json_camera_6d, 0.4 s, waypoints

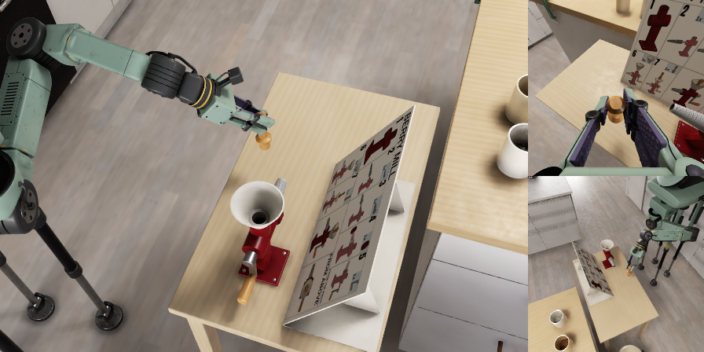R -7 -122 1282, 74 27 61, 19 79 -58, 23. Base. Camera 1178, -5 -57 -82
{"arm": {"position": [-0.007, -0.122, 1.282], "rotation": [0.642, -0.547, -0.538, 0.193, 0.793, -0.577], "gripper": 0.023}, "base": [0.000, 0.000, 0.000]}

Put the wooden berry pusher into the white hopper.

{"arm": {"position": [-0.008, -0.112, 1.132], "rotation": [0.605, -0.388, -0.695, -0.105, 0.827, -0.553], "gripper": 0.000}, "base": [0.000, 0.000, 0.000]}
